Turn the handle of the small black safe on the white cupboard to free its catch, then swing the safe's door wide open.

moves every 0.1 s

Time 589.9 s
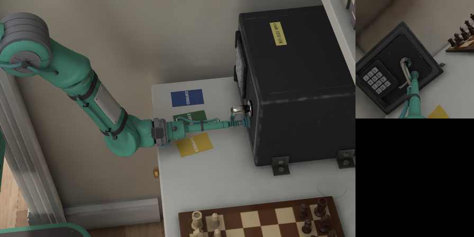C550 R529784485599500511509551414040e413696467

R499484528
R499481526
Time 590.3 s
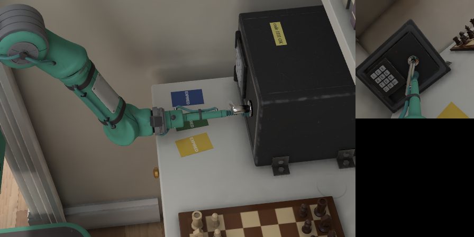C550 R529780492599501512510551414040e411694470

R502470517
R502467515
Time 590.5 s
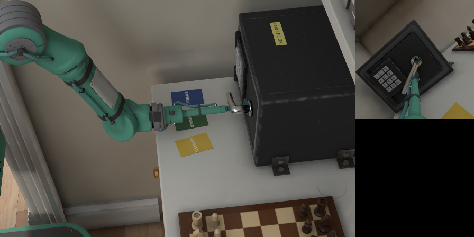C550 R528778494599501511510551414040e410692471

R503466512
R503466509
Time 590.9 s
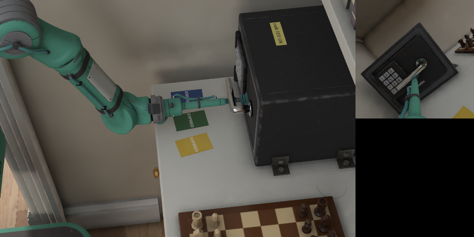C550 R528774495599500511510550414040e408689472

hold
hold
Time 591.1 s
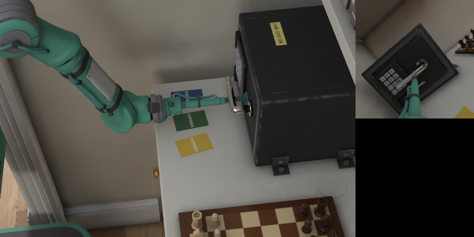C550 R528773495599500511509550414040e408688472

hold
R501489501
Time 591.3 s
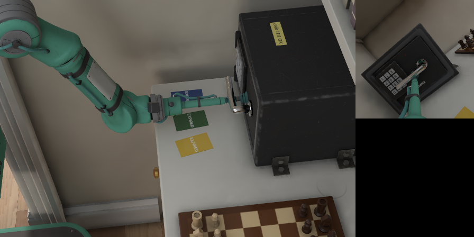C550 R528773495599499511509550414040e408689472

R498502499
R496513493
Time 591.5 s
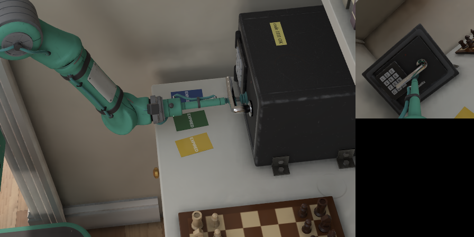C550 R528774495599498511510550414040e409690472

R495521484
R497515476
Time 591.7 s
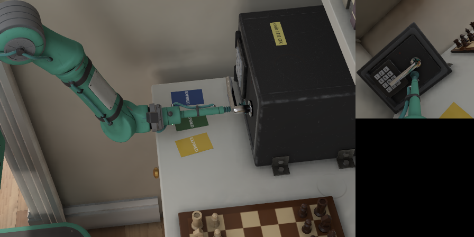C550 R527779491599499510509550414040e410692471

R498508471
R500500470
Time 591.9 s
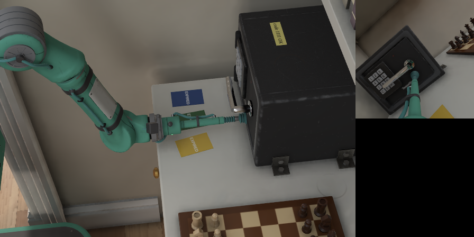C550 R527780484599500510509550414040e411693468

R501496473
R503495482
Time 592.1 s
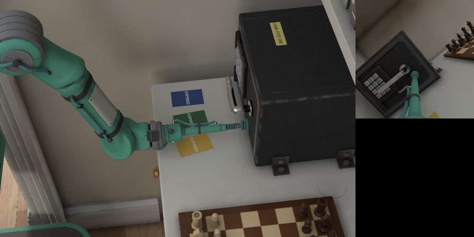C550 R528779478599500510509550414040e411692464

R506496491500500500460
R509497497
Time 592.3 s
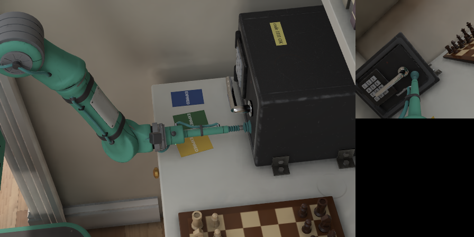C550 R530779477599500511509550414040e412692462

R509499499
R506499500
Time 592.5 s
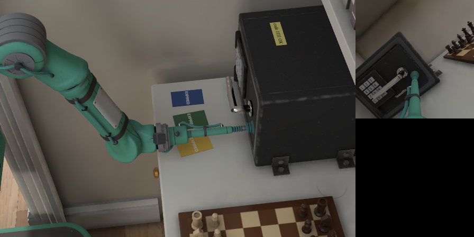C550 R532779477599500510509550414000e413693462

R502498501
hold
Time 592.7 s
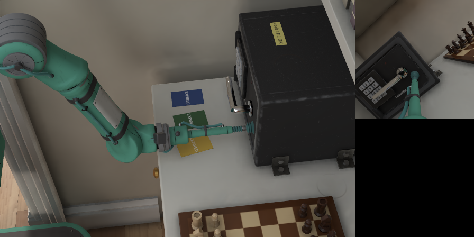C550 R532779477599500510509550414000e413693462

hold
R493498500500502500500
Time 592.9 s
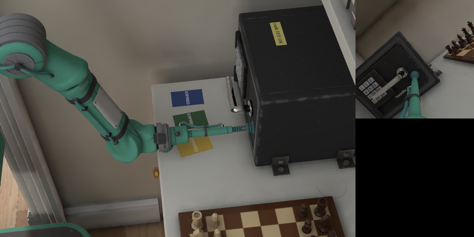C550 R531779477600500510509550414000e413693462

R484498500500505500500
R475498501500507500500
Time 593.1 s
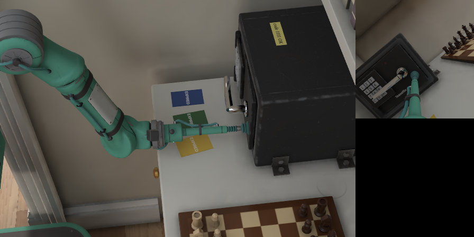C550 R528779477600500505505550414000e411692464

R470498502500508500500
R466498505500510500500
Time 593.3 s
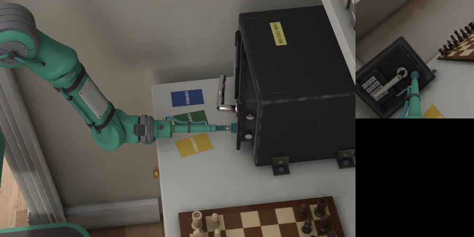C550 R520779477600499495496550414000e408691468

R462498508500511501500
R463498511500511501500
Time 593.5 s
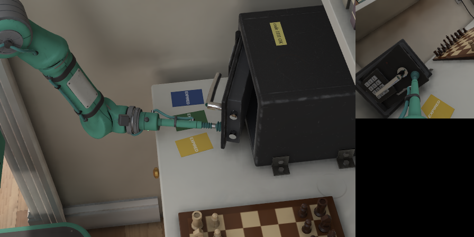C550 R511779479599500485487550415000e403690474

R466498512500510500500
R473498511500507500500
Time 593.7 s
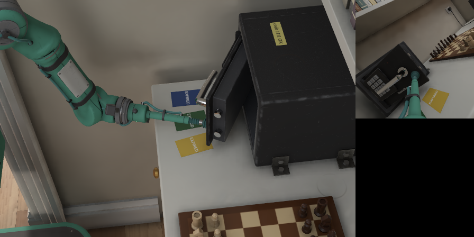C550 R504779481597499475479551416000e399690480

R478498509500505501530
R481497505
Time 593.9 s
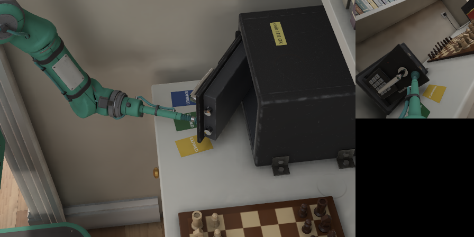C550 R500779483596499471475551417000e397690484

R480495499
R478490486499493501500
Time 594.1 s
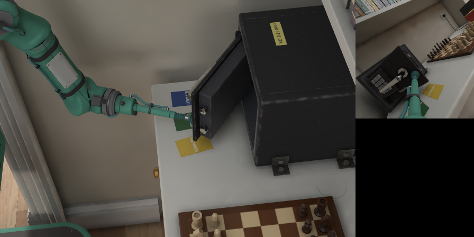C550 R496777482596500472476550417040e394689484

R477488476499488501500
R487489472500488500500
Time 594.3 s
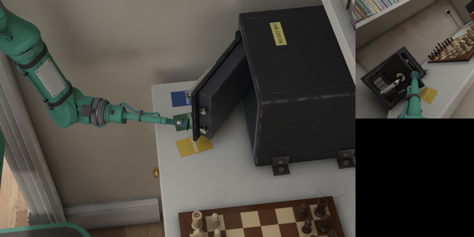C550 R491775476598500481484550415040e391684478

R499490471500490500500
R513490474500490500500
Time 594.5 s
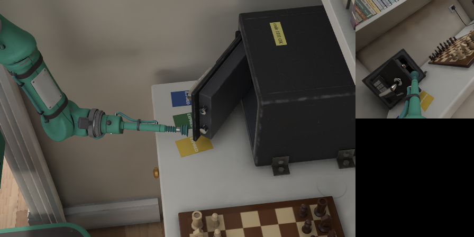C550 R492773470599500489490550414040e391680470

R529490480500490500500
R540491488500489500500
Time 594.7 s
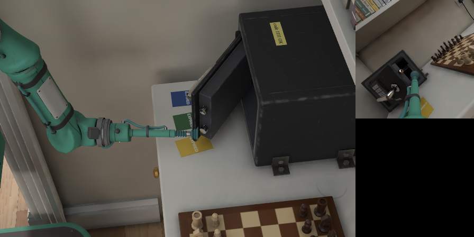C550 R500770466600500497497550413040e394679464

R546492499500488499500
R543495509500488500500
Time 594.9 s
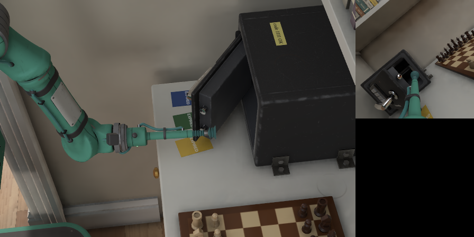C550 R510769467600500506505550414040e399679459

R533497517500488500500
R517498521500488500500
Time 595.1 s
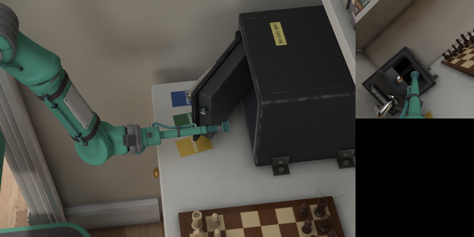C550 R516769470599500512511550414040e402680457

R495499523500488500500
R478499523500488500500
